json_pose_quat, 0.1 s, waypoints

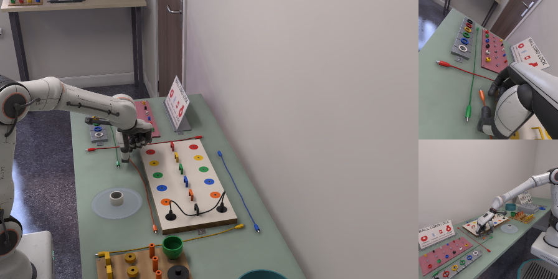R 467 415 19, 0 0 -100, 38 93 0, 15, tips 24 41 155, 25 93 156, 9 61 105, -14 57 94, -30 56 84. Base. Camera 306 -1035 1002, 25 81 -53, 96 -28 4
{"arm": {"position": [0.467, 0.415, 0.019], "rotation": [0.001, 0.192, 0.981, -0.002], "gripper": 0.015, "thumb": [0.024, 0.041, 0.155], "index": [0.025, 0.093, 0.156], "middle": [0.009, 0.061, 0.105], "ring": [-0.014, 0.057, 0.094], "little": [-0.030, 0.056, 0.084]}, "base": [0.000, 0.000, 0.000]}

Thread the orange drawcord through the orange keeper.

{"arm": {"position": [0.469, 0.412, 0.008], "rotation": [0.000, 0.153, 0.988, 0.002], "thumb": [0.024, 0.040, 0.155], "middle": [0.009, 0.061, 0.104], "little": [-0.030, 0.055, 0.085]}}
